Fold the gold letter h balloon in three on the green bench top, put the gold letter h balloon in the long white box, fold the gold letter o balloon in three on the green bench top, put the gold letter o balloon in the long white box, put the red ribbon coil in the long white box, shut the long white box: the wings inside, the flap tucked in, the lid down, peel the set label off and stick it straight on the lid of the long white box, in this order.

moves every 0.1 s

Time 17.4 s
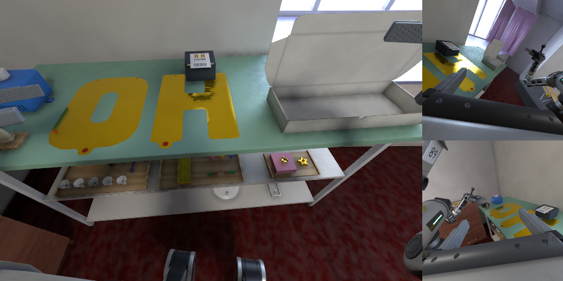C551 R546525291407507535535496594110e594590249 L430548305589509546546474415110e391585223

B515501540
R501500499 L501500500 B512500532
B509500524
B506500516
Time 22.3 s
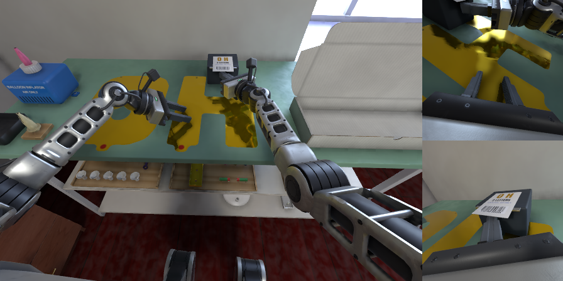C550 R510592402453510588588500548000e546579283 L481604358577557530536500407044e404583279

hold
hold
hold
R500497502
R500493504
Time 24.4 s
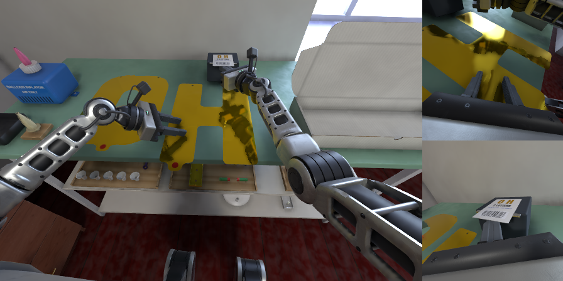C551 R510587404453512587588500547000e547576285 L477604341576557531538500407044e394582265

R500503498 L489502482
R500509497 L496502492
R500514496
R500514497
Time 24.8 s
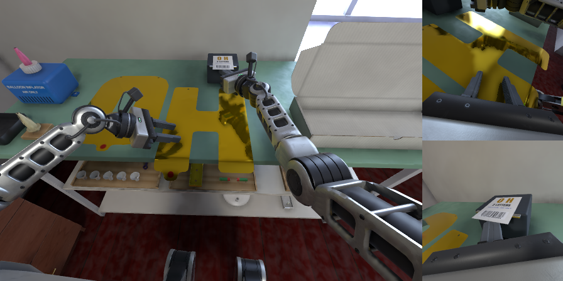C550 R510590404453510587588500548000e546578284 L474604337576557531538500407044e390581262

R501511500
R501509501499501500500
R500509501498501500500
hold
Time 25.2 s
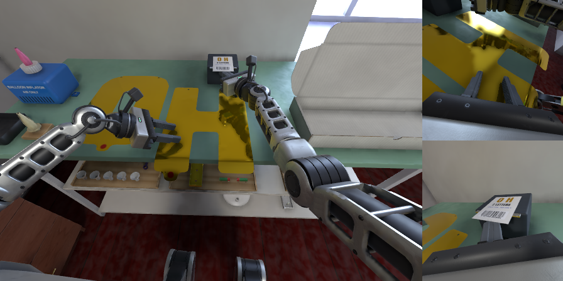C550 R510590404453508588588499547000e545578284 L474604337576557531538500407044e390581262

hold
R501507486e505519485 L500490501
R500505471e509535470 L500477501
R499501462499498499500e508536466 L500472499502500500500
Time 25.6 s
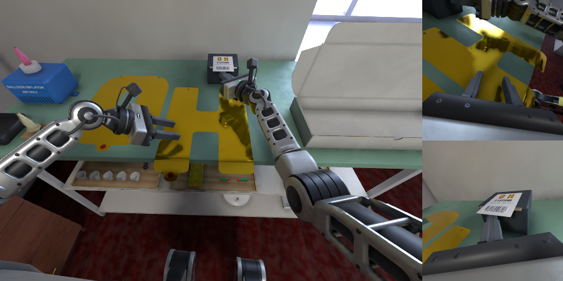C551 R510591397454510588588500547000e547586277 L474599337576557531538500407044e390579263

R500500461501496497510e506530466 L499476496503501500497
R503502461502494494507 L498483495506503501500
R504501460504491491500 L497490493508505501500
R505502459505489489505 L497496490509507500500
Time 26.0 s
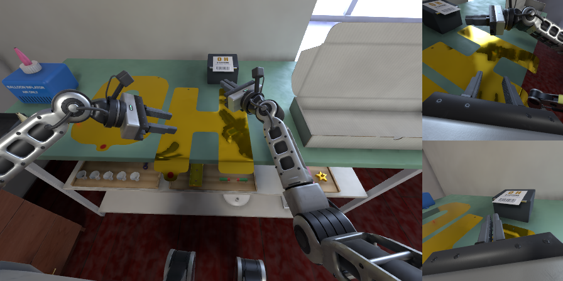C551 R511589380447510584584490554004e552597264 L473591335577556532534508406044e387576262

R506503460505488489507 L496498488511507500500
R506503460505487489500 L496499488511507501500
R506503459505487488504 L496499489511507501496
R506504459505487488500 L496499489511507501500
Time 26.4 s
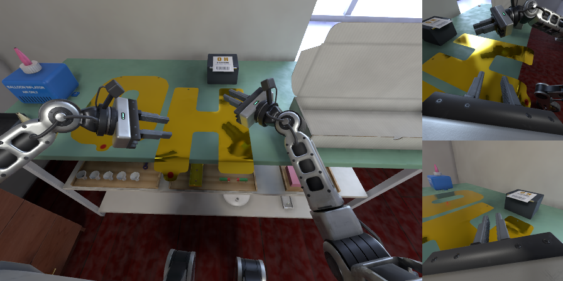C551 R513589363435514575570472566015e566601254 L471591330580551533523524406037e383574256

R506504459505486488503 L496500488511506501500
R507503459506487488500e529499480 L496499488511506500500
R508503459506487488504e527498480 L496499488511507500497
R508503460505487488500 L496499488511507501500
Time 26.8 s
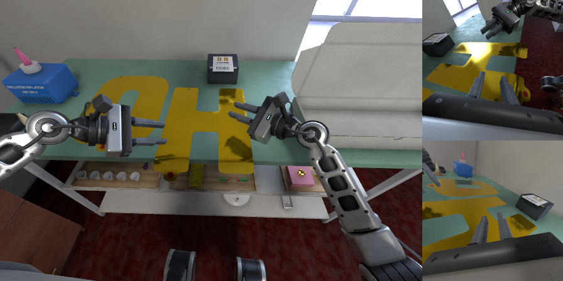C551 R516589345425520563550454574022e579601245 L469590324583545533514540410034e380572249

R508503460505487488503 L497500489511507501500
R508503459505487488500 L497500488511507501500
R508503460506487488503 L496499488511507501497
R509504461506488489500 L496500488511506501500
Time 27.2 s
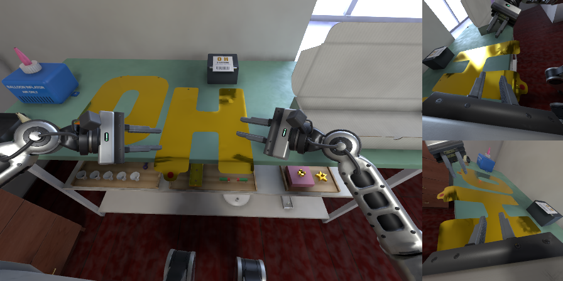C551 R519589327419530550526441576028e591597237 L467590319586541531504556417031e379572243

R509505462507489489505 L496502487511506500500
R508507464509491491500e517492473 L496504484513505500500
R507510467510493493505e512493468 L495507483514504501507
R507513470513495495500e508493463 L494511481515503501500
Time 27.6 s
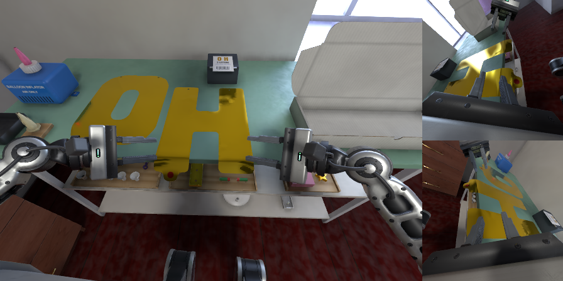C551 R522591311417535544507428570038e599593225 L465592312588535532498571429033e381575232

R506515474515497497505 L494515479516501500511
R505517476516499498500 L495517478517501499500
R504518478517500499500 L495518480518501500500
R499521486518500499500 L500520488518500500500
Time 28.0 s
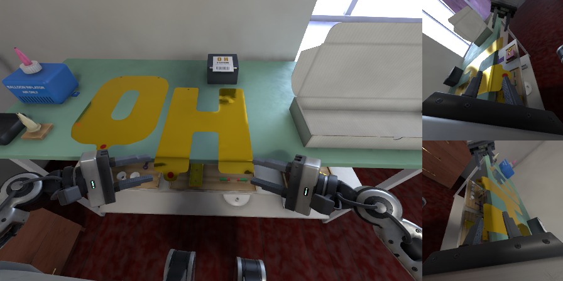C551 R524598301417528549502415553043e599590207 L463598304589526538498585447044e392581213

R493524496518500499500 L506523497517500500500
R493517501512500500500 L506516501512500500500
L503506501
hold
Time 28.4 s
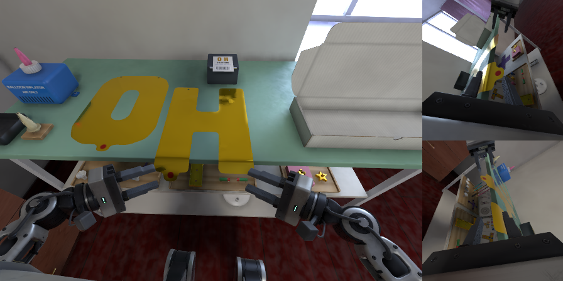C551 R522605299418518554502406534043e591593201 L464605302589517543498594466044e401587208

hold
R499501500500500500506 L500502501500501500515
R498502500500500500511 L500505501500501500531
R497502502 L502506502
